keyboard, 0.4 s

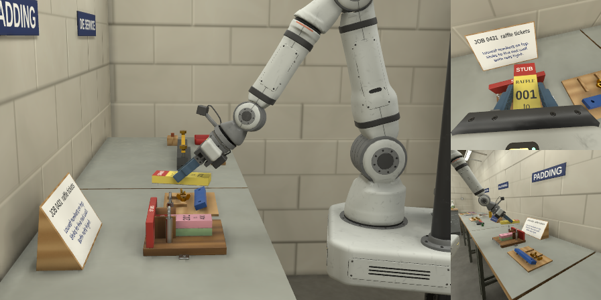R -104 333 1303, -75 66 8, 11 0 99, 50. Base. Camera 502, 0 20 98, 100 -1 0

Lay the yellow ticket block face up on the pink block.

> d9 f49 s12 q8 x10
